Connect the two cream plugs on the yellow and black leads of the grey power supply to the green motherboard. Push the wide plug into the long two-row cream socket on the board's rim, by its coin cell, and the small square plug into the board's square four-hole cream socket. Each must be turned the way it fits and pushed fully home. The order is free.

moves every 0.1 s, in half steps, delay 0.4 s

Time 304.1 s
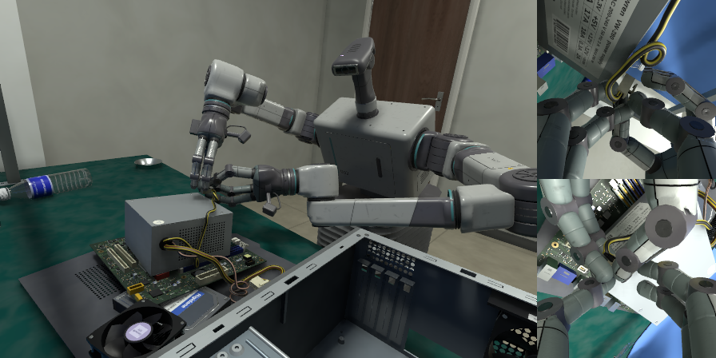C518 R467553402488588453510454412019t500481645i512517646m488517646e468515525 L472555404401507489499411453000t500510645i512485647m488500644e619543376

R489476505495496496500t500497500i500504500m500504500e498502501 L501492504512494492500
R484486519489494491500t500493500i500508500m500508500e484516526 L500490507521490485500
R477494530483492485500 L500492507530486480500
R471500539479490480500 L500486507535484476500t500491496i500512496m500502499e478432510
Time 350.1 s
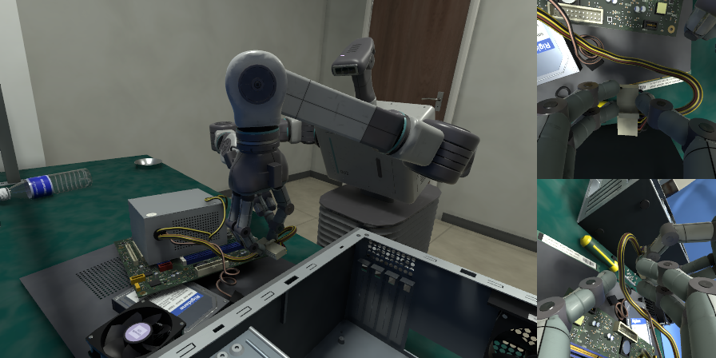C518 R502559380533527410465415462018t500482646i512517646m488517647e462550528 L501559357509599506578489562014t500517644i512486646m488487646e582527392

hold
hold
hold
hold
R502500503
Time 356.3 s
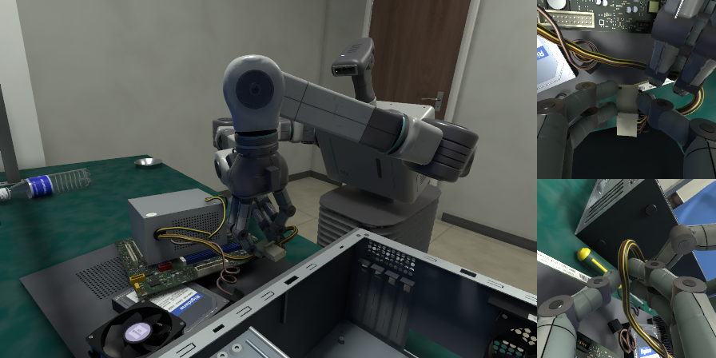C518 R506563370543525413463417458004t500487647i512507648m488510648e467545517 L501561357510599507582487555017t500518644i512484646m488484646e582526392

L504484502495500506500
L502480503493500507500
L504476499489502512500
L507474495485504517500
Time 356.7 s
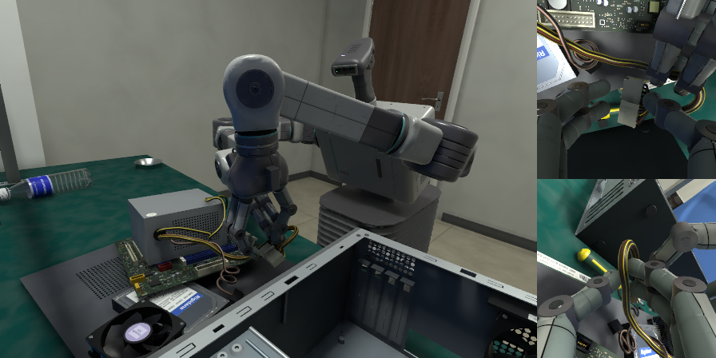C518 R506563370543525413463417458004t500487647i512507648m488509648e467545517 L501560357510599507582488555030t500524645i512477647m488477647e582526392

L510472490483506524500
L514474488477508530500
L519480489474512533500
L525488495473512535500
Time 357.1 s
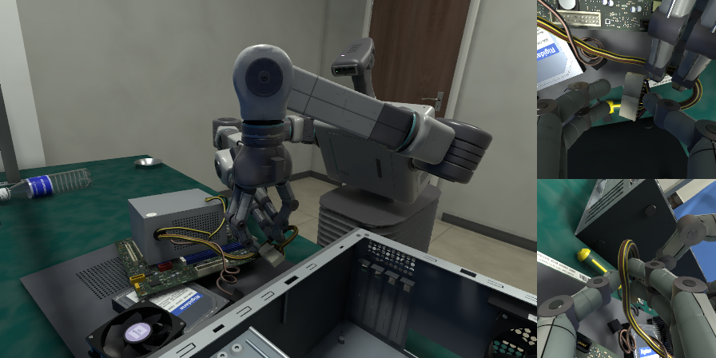C518 R506563370543525413463417458004t500487647i512507648m488509648e467545517 L501557357504600501583496556030t500524645i512477647m488477647e587525389

L528498502475514534500e593530470
L531506506473514535500e600532475
L528510510473514535500
L530516511474514533500
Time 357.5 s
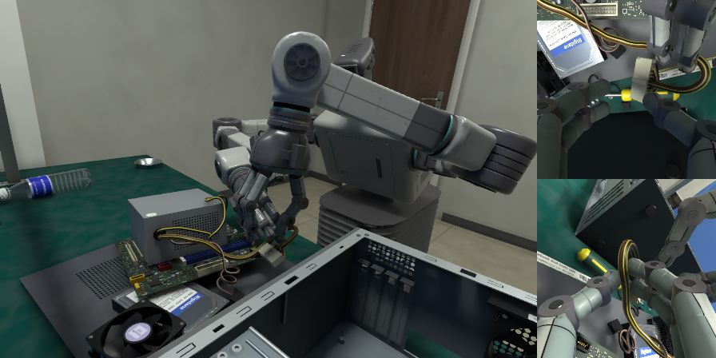C518 R506563370543525413463417458004t500487647i512507648m488509648e467545517 L503553354484598486585521549030t500524645i512477647m488477647e602528381

L526516514475514531500
L523516513477514530500
L517514510483510524500
L510508508487506516500
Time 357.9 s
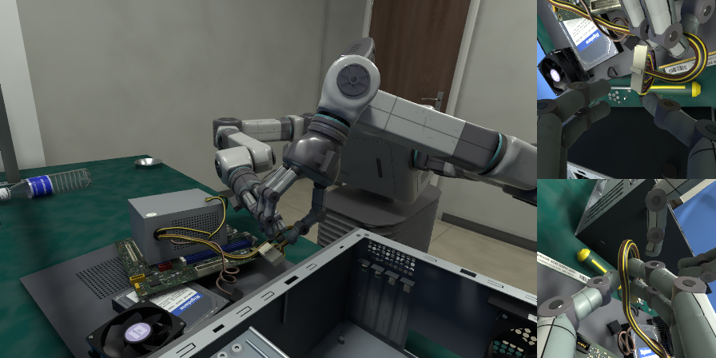C518 R506563370543525413463417458004t500487647i512507648m488509648e467545517 L508554354459586471580550534030t500524645i512477647m488477647e624534376

L505502507
L501498504497502502500
L501496502
L501496502
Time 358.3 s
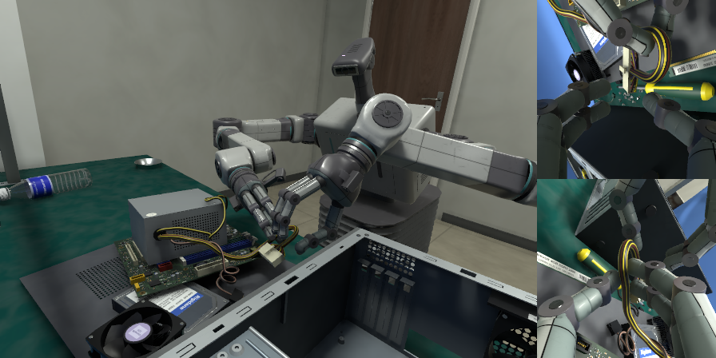C518 R506563370543525413463417458004t500487647i512507648m488509648e467545517 L512557355439570463570570518030t500524645i512477647m488477647e641542376

hold
hold
hold
L497494502
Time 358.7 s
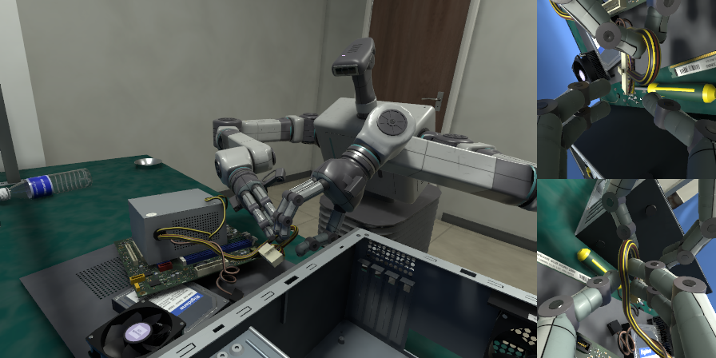C518 R506563370543525413463417458004t500487647i512507648m488509648e467545517 L513558356436567462567573515030t500524645i512477647m488477647e644543376

hold
hold
hold
L499500506499500506500
L497506507497498509500
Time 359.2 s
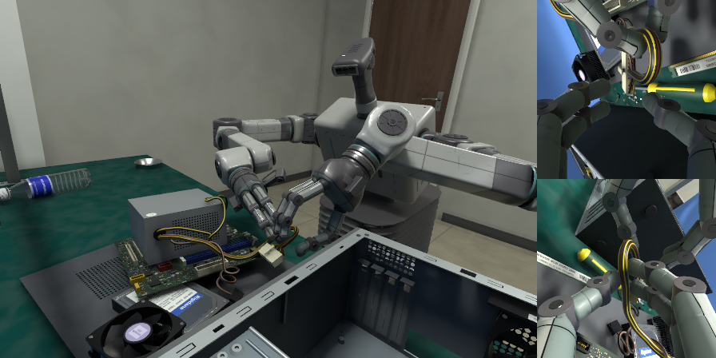C518 R506563370543525413463417458004t500487647i512507648m488509648e467545517 L512557356436567462567572515030t500524645i512477647m488477647e644543376

L494512509493496515500
L492516510492496517500
L491516511492496517500
L490514510495498513500t500498500i500503500m500503500
L487510509496500508500i500502499m500502499
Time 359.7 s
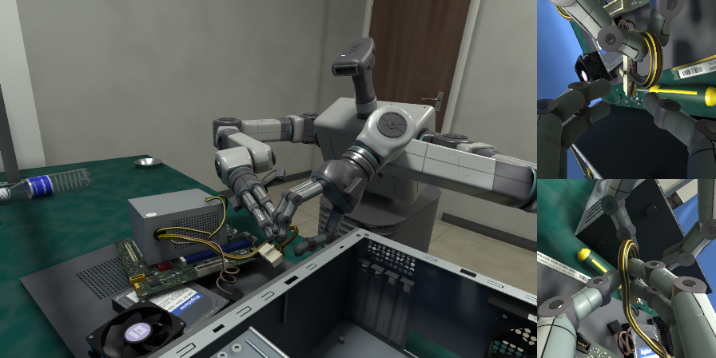C518 R506563370543525413463417458004t500487647i512507648m488509648e467545517 L512558356434565461565575514030t500524645i512477647m488477647e644544376

L486506507t500489497i500508498m500508498e483502497
L486502505t500497500i500502500m500503500
L491500504t500492498i500506499m500506499
Lt500503501i500499501m500499501
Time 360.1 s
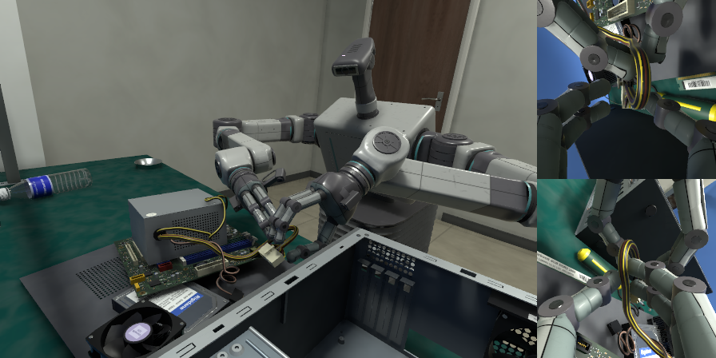C518 R506563370543525413463417458004t500487647i512507648m488509648e467545517 L510562358429555456556582512029t500524645i512478647m488478647e646548377

hold
hold
hold
Lt500499500i500502500m500502500
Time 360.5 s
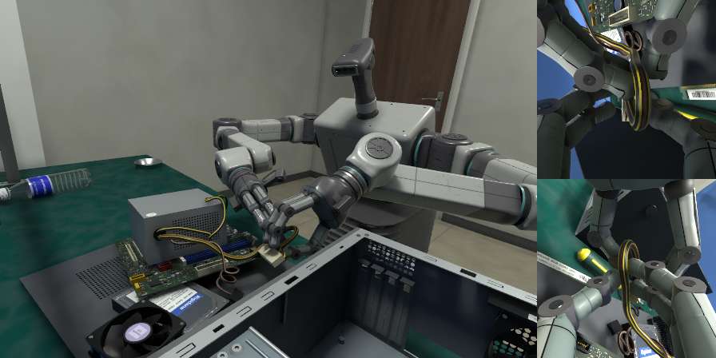C518 R506563370543525413463417458004t500487647i512507648m488509648e466545517 L507563358428554456555583511017t500517644i512483646m488483646e644548376

Lt500496500i500504500m500504500
Li500505500m500505500
Lt500497501i500504500m500504500
Lt500497501i500505500m500505500
Lt500496500i500505500m500505500
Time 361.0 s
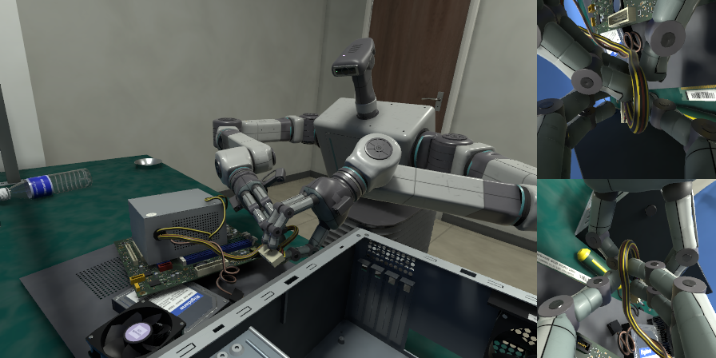C518 R506563370543525413463417458004t500487647i512507648m488509648e466545517 L507563358428554456555583511019t500519645i512483646m488483646e644548376

Lt500495500i500505500m500505500
Lt500497500i500502500m500505500
Lt500491496i500507497m500506497
Lt500475487i500520491m500519491
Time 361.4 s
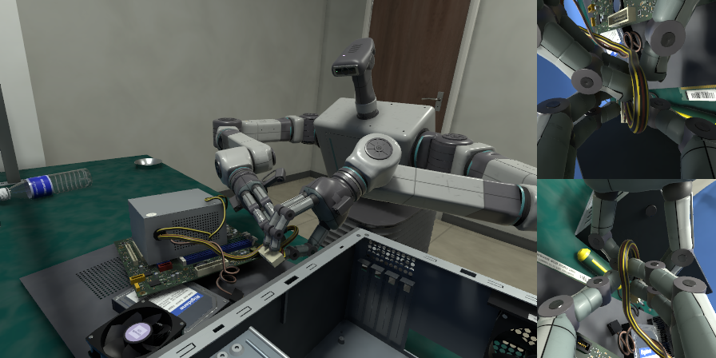C518 R506563370543525413463417458004t500487647i512507648m488509648e466545517 L507563358428554456555583511010t500515646i512488646m488488646e644548376

Lt500463475i500530483m500529483
L499496503t500461472i500532481m500531481
hold
hold
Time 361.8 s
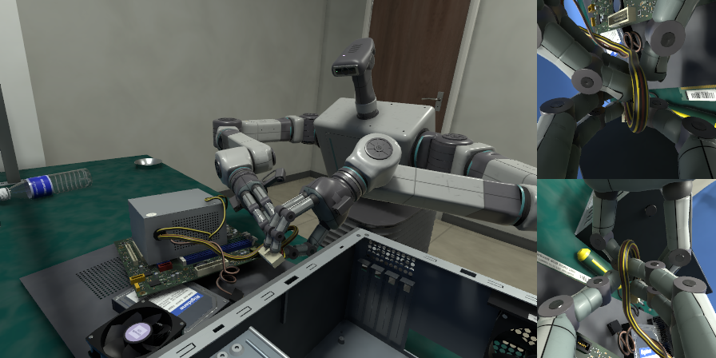C518 R506563370543525413463417458004t500487647i512507648m488509648e466545517 L507563358428554456555583511006t500513646i512490647m488490647e644548376

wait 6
Lt500466477i500528484m500528484
Lt500480489i500516492m500515492
Lt500498499i500500499m500499499
Lt500505500i500494500m500493500
Lt500506500i500494500m500493500
Lt500505500i500494500m500494500
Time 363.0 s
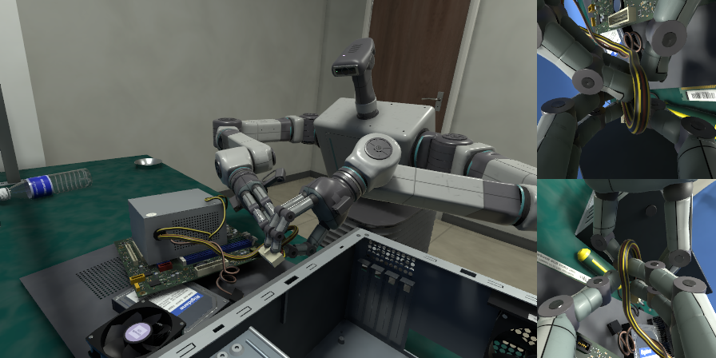C518 R506563370543525413463417458004t500487647i512507648m488509648e466545517 L507563358428554456555583511003t500511645i512491646m488491646e644548376

Li500497500m500498500
Lt500500501i500499500
L500496500499500503500i500501500
L499498498496500508500t500499500
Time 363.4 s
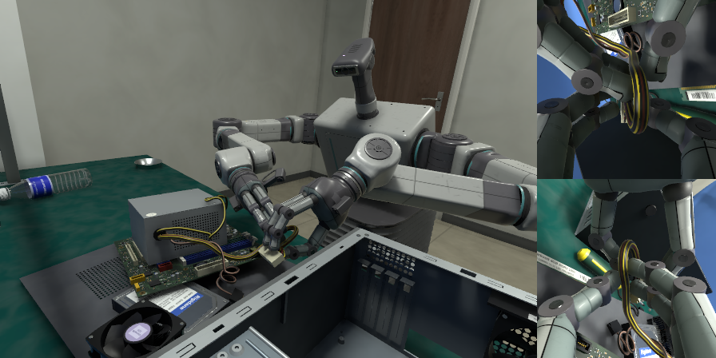C518 R506563370543525413463417458004t500487647i512507648m488509648e466545517 L507563358428554456555583511014t500516645i512486646m488485646e644548376

L500500500496502508500
L499500503496502505500
hold
hold
hold
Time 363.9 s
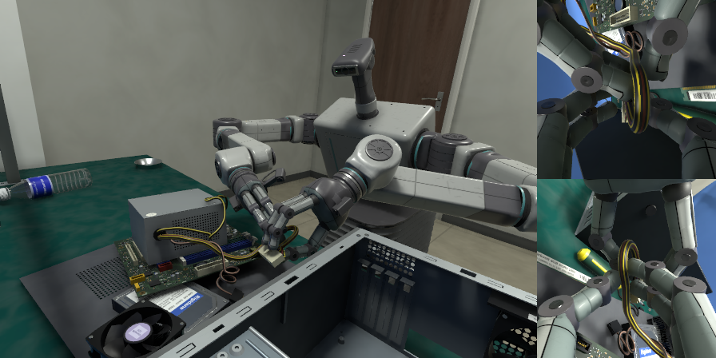C518 R506563370543525413463417458004t500487647i512507648m488509648e467545517 L507563358427551455553584510016t500517646i512484646m488484646e645549376

Lt500495500i500504500m500504500
hold
Li500504500
Lt500495500i500504500m500504500
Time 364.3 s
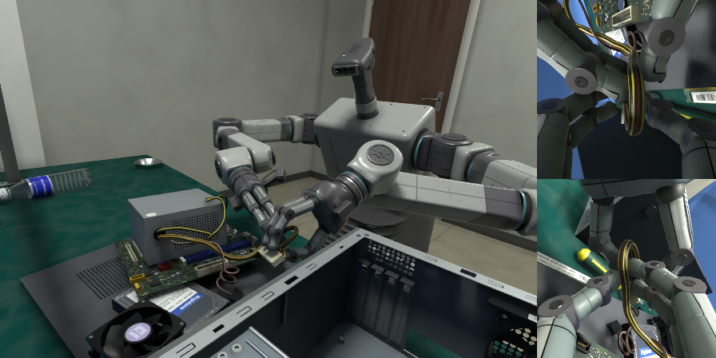C518 R506563370543525413463417458004t500487647i512507648m488509648e466545517 L507564358425549455551586509016t500517645i512484646m488484646e646550377

Lt500501500i500499500m500504500
Lt500493497i500506498m500505498
Lt500477487i500519491m500517492
Lt500464476i500529484m500527485
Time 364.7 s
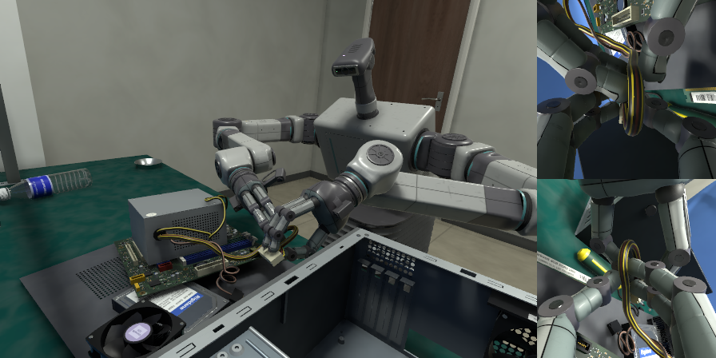C518 R506563370543525413463417458004t500487647i512507648m488509648e466545517 L507564358425549455551586509009t500513646i512488647m488487646e646550377

Lt500462472i500531482m500530483
Lt500463473
hold
hold
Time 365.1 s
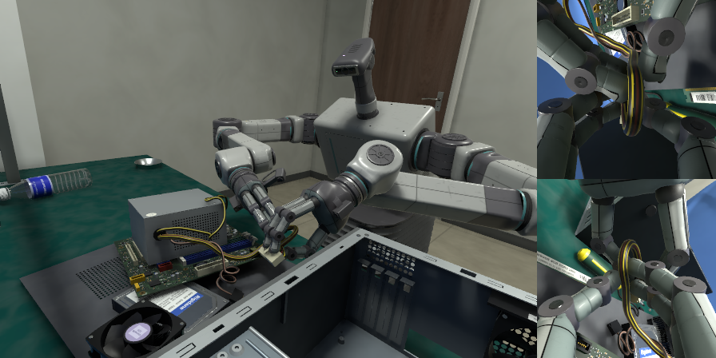C518 R506563370543525413463417458004t500487647i512507648m488509648e466545517 L507564358425549455551586509004t500511645i512489646m488489646e646550377

Rt500518492i500488494m500486494
Rt500508495i500497496m500495496
Rt500497498i500508499m500505498
Rt500493499i500511500m500509499
Rt500492500i500511500m500510499
Rt500493500i500507500m500506500
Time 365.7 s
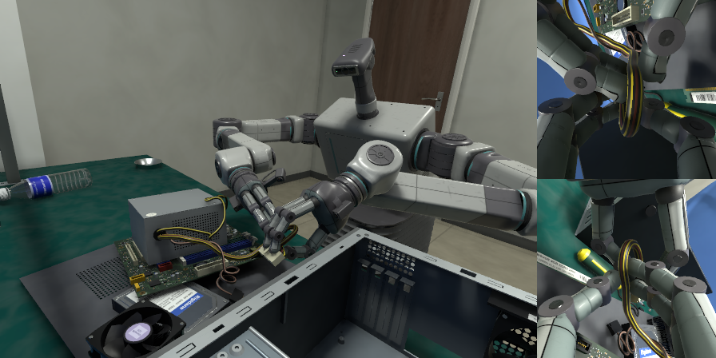C518 R506563370543525413463417458004t500487647i512507647m488510648e466545517 L507564358425549455551586509003t500509644i512489646m488489646e646550377

Rt500497500i500502500m500502500
Rt500500501
Rt500501500
hold
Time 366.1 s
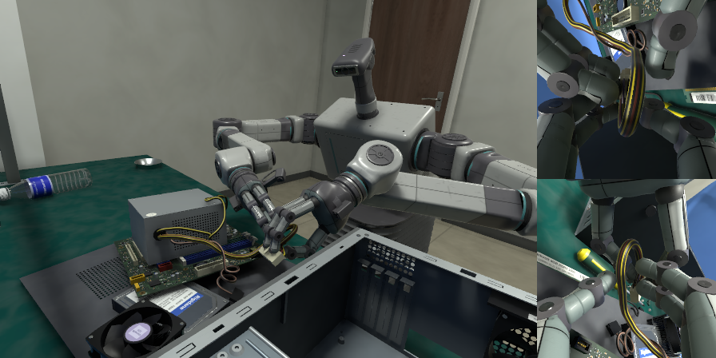C518 R506563370543525413463417458020t500481645i512518646m488518646e466545517 L507564358425549455551586509003t500509644i512489646m488489646e645550377

Rt500501500
hold
R503496508
R503494515
R500492524
R499490534 L501494502502498499500
R500490539499498503500 L499494503507496495500
R501492540502498506500e491488526 L497492502512494489500
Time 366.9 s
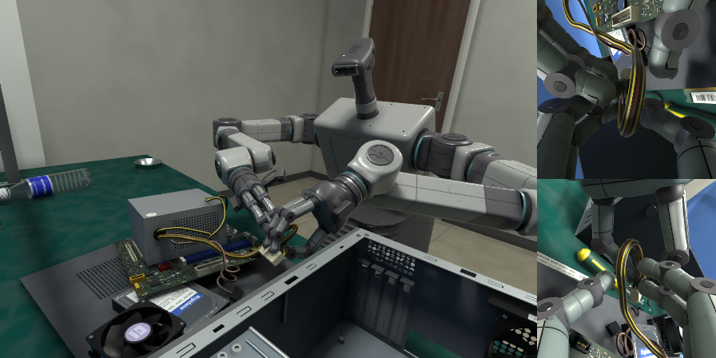C518 R506563370543525413463417458021t500480646i512519647m488519646e466545517 L507564358425549455551586509003t500509644i512489646m488489646e645550377

R502496538505496514500 L496490501519490482500
R505496535506494527500 L494486499525484476500
R507502532509492535500 L494490502528482471500
R508502529511492541500 L493490500530482470500
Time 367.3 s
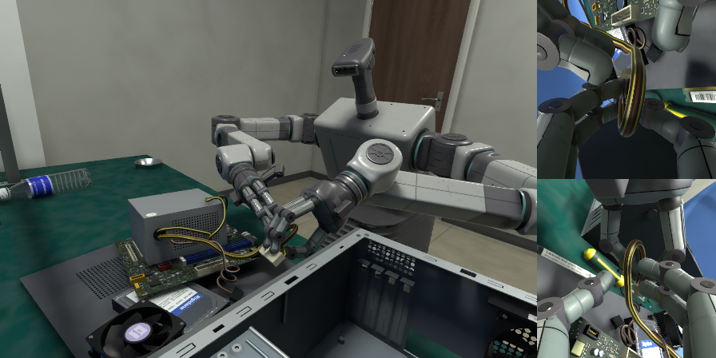C518 R506562375543525413463417458021t500480646i512519647m488519646e464544522 L507564358427551455552585511003t500509644i512489646m488489646e645549376

R506502527511492544500 L493488500530482470500
R508502529512490545500e507454495 L493486500532482469500
R506502527511490544500e510454493 L493486500530482470500e418468508
R508504526511490544500 L492488498530482470500e419468512
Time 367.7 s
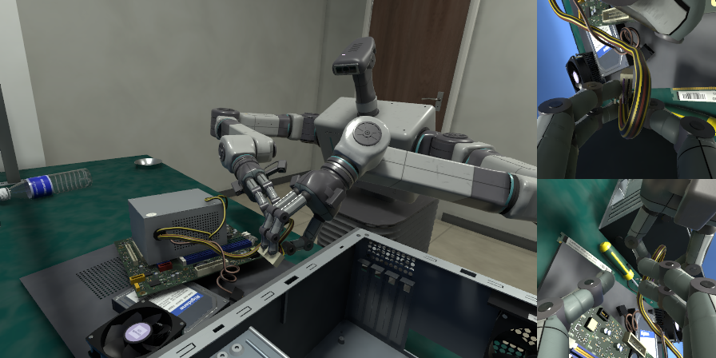C518 R506562382541536416479414453021t500480646i512519647m488519646e463537526 L506563357440569458562572530003t500509644i512489646m488489646e635544375

R507502517509492542500 L493488500530482472500e419470517
R507504507512492538500 L494492502529480475500
R504502492509492535500t500494500i500506500m500506500 L493490500527474479500
R503502483508494533500t500489500i500511500m500511500 L493494505521466485500
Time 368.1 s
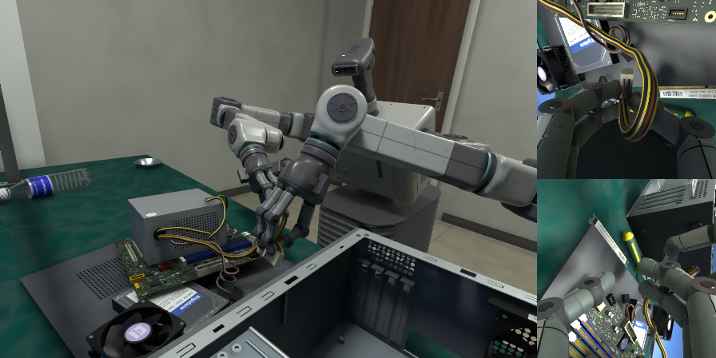C518 R507564388533554422509416446021t500480646i512519647m488519646e464528527 L505562357462587470571549551003t500509644i512489646m488489646e620538376

R501502477509494530500t500489500i500511500m500511500 L493496507519460492500
R502500474508494529500 L494496512515454497500
R502500474508494529500 L495494513513454498500
R502500474506494530500 L495496513512452499500
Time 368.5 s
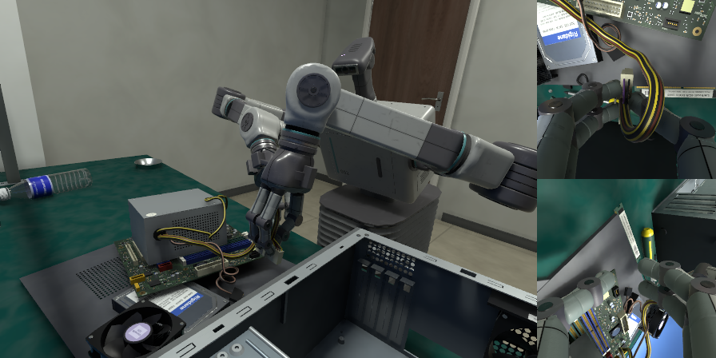C518 R508565389521566428534426442023t500479646i512519647m488519646e467520524 L504561357481597485568524569003t500509644i512489646m488489646e607533379

R501500477506494530500e535482456 L495496511512452499500e475494510
R501502477506494530500 L494496512513452498500
R501502477506494527500 L493494515514454500500
R501508480506496523500 L491496516514454500500
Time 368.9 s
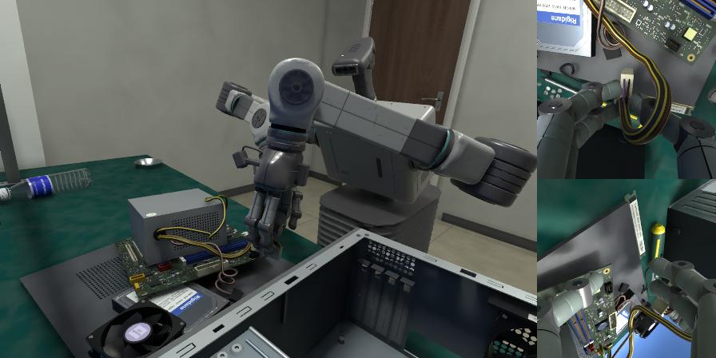C518 R508567384509574433552439440044t500469646i512530647m488530646e473516515 L502561359489599493545512589003t500509644i512489646m488489646e600532381

R503512486504498517500 L493500515513456498500
R503514493502498511500 L491500518513458498500
R501516497500500507500 L489500520514458500500
R502516499500500507500 L488500521514458500500
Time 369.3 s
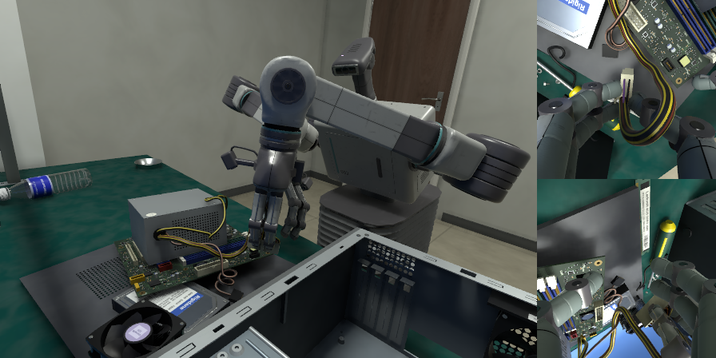C518 R507568378496577437565454440045t500468646i512530647m488530646e480512507 L501560361491600499513503599003t500509644i512490646m488489646e597531382

R504514499500500507500 L489500520514458500500e483500507
R504512502502500506500 L489500520514460500500
R504512502502502506500 L492500517514462500500
R504512502500502507500 L492502517512468499500
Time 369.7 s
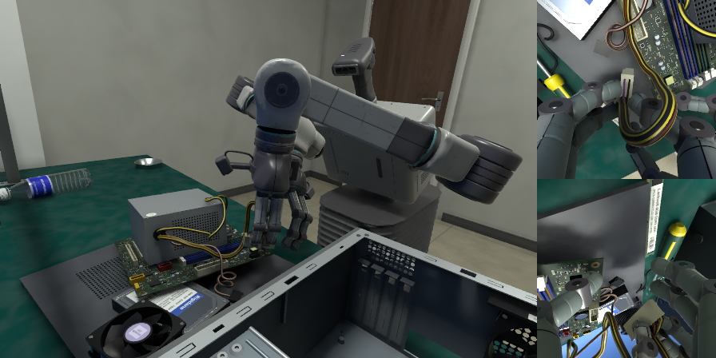C518 R507571376490578438570462440045t500468646i512530647m488530646e483512503 L499561364491599506483493598003t500509644i512490646m488489646e595532383

R503512501501500509500e513502487 L493504515507478500500
R503510501501500509500 L494504512504488499500
R503508501 L497504509503494501500
R501510502499500503500 L498508508
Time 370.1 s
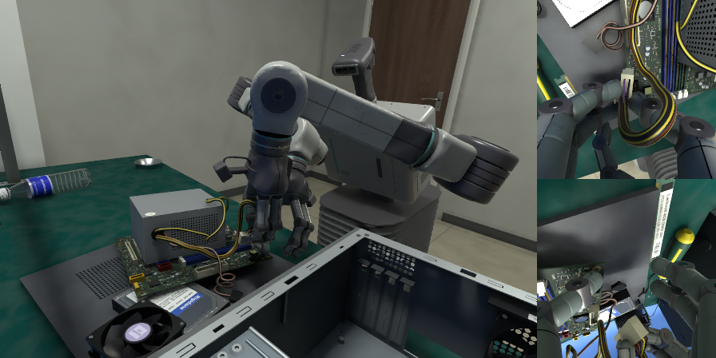C518 R508574375486578439571466439044t500469646i512530647m488530646e484513501 L497562368488598513456483588003t500509644i512490646m488489646e594532384

R500510500501500502500 L497508507
R501506502t500499500 L496506505
R501508502t500498500 L498504504
L499504503
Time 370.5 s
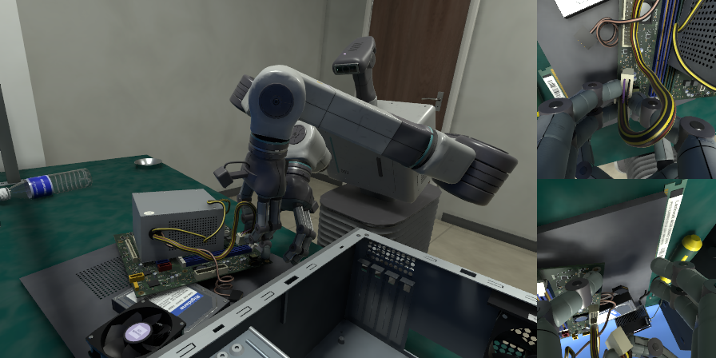C518 R509577375481578440573470439044t500469646i512530647m488530646e486512500 L496563370487598516447480582003t500509644i512490646m488489646e594533384

L499500503
Rt500497501
hold
hold
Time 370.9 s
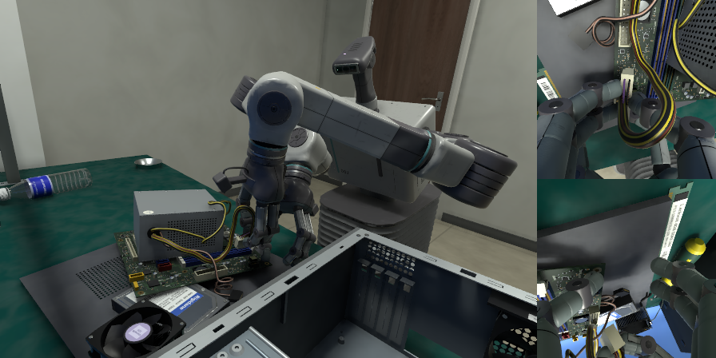C518 R508578375480578440573471438043t500470645i512530647m488530646e487513499 L495565371487598516446479582003t500509644i512490646m488489646e594534384

Rt500497501 L499500503499500498500
Rt500496501 L498504504499500496500
L496508505498498494500
L493514505497498492500
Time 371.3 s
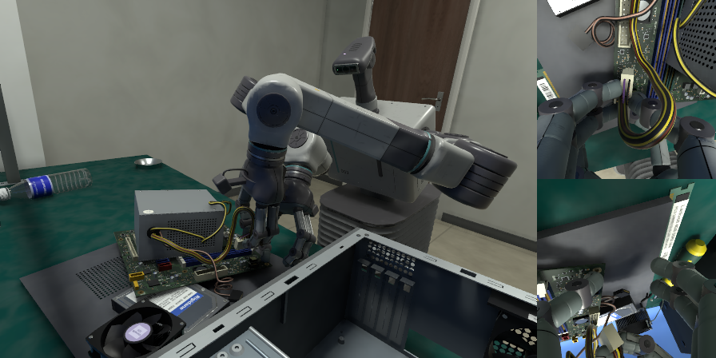C518 R508578375480578440573472438044t500470645i512530647m488530646e487513499 L495566371487598516446479582003t500509644i512490646m488489646e594535384

L491516504496498491500
L491518504496498491500
L491514504497498492500
Rt500495502 L491514501497498495500
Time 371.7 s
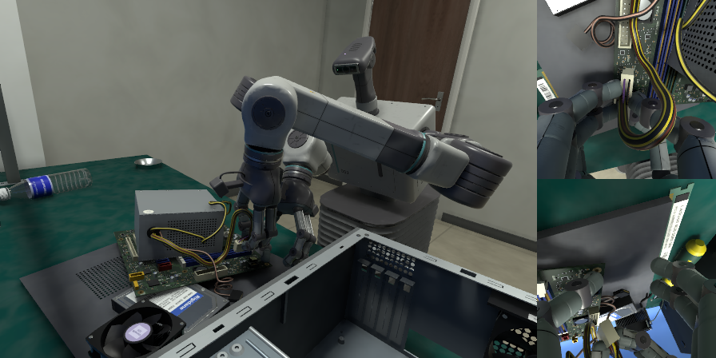C518 R508578375480578440573472438044t500469645i512530647m488530646e487513499 L494567371489598515445482582003t500509644i512490646m488489646e592535384

L489508498497498495500
L488504494
R499506503 L487500492499498498500
L487500492498498501500
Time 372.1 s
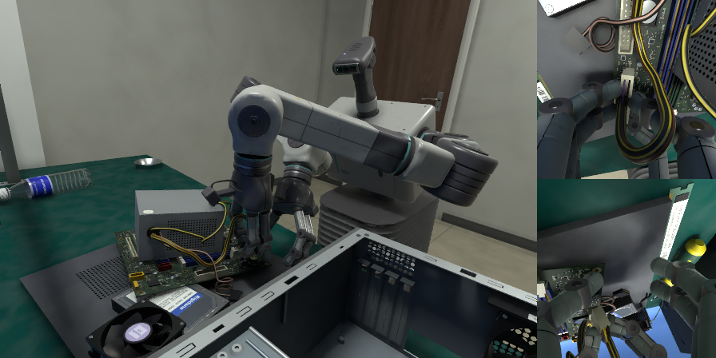C518 R508578375480578440573472438044t500469645i512530647m488530646e487513499 L493571371495599512444487582003t500509644i512490646m488489646e588535386

L487500492
L490500492
L491498494
Rt500495500 L495498496498500501500
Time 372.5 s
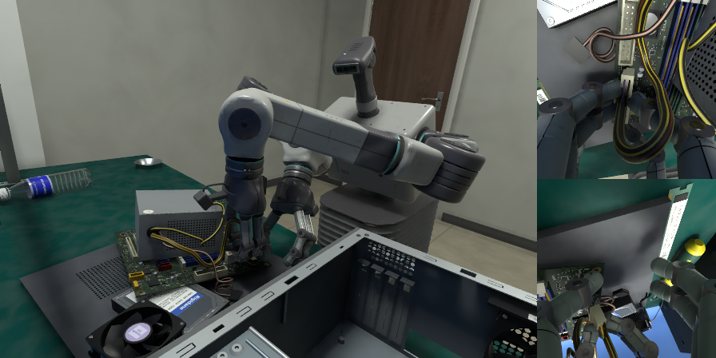C518 R509578375480578440573472438044t500469646i512530647m488530646e487513499 L490572370496599511443489581003t500509644i512490646m488488646e584535389

Rt500494500 L497500499
hold
Rt500494501
hold
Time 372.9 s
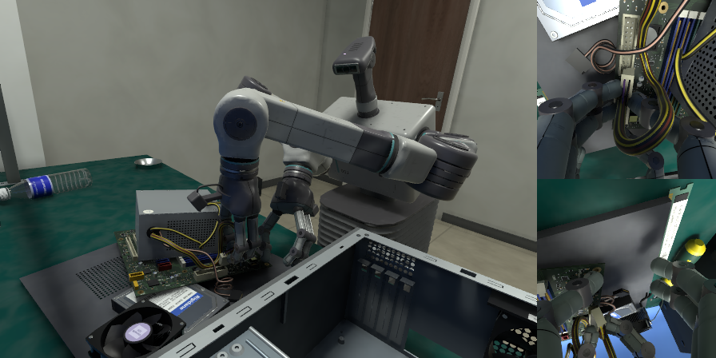C518 R509578375480578440574472438044t500469646i512530647m488530646e487513499 L488572368496599510443489581003t500509644i512490646m488488646e582534391

hold
L497500499
L493500497
L489500495499498498500
L487500492
L484500491498498497500
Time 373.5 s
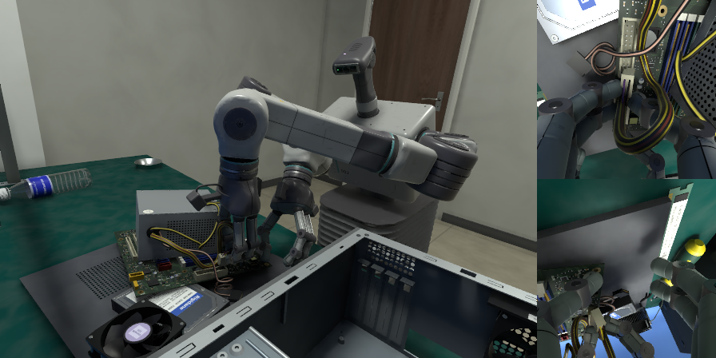C518 R509578375480578440574472439045t500469645i512530647m488530646e487513499 L488572368495599509443489582003t500509644i512490646m488488646e582534390

L484500491
Rt500494502 L484500491498500497500
L484500491
L485500493496498498500
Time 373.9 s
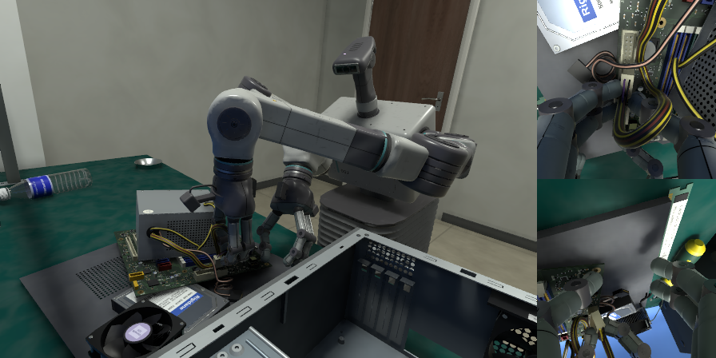C518 R509578375480578440574472439045t500468645i512530647m488530646e487513499 L486572366495599509443490581003t500509644i512490646m488488646e579534393

L489500495496498498500
L493500497e448492558
Rt500494501 L497500499e450494561
L502502503499498498500e464498547
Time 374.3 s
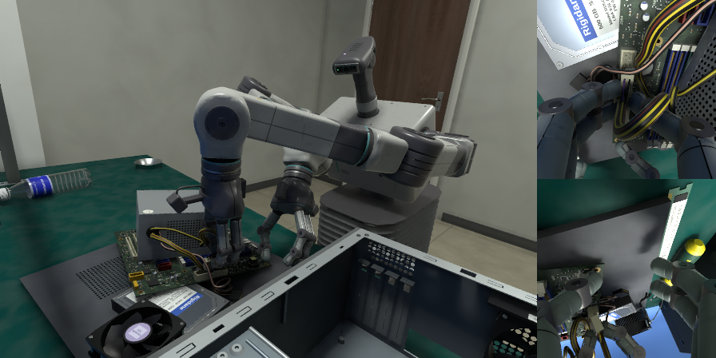C518 R509578375480578440574471439045t500468646i512530647m488530646e487513499 L482572364497600508443492582003t500509644i512489646m488489646e571532400

Le479500526
hold
hold
L506500508
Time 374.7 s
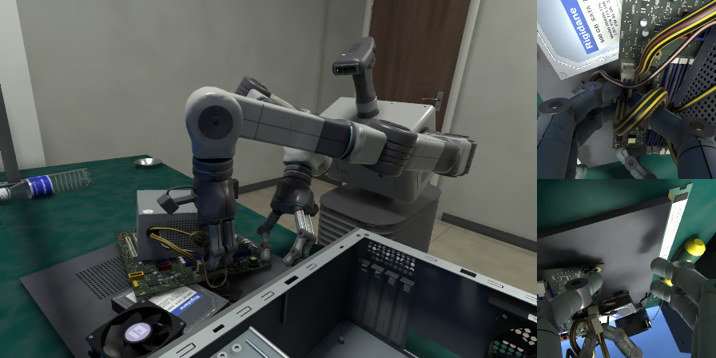C518 R509578375480578440574472439045t500468646i512530647m488530646e487513499 L480572363498600507443493582003t500509644i512489646m488489646e563530409

Rt500494500
hold
L506502508498500501500e507510485
Rt500493501 L506502508498502501500e516510477
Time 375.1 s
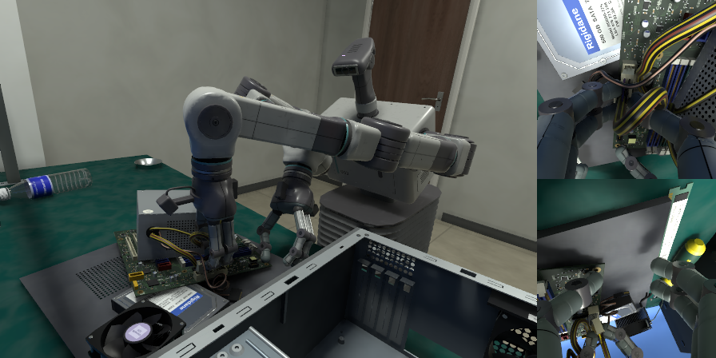C518 R508578375480578440573471438044t500469646i512530647m488530646e487513499 L480572363498600507442494581003t500509644i512489646m488489646e561529412

L506504505497502502500
L507506507496500501500
L505506507494500499500
L505506507492500498500
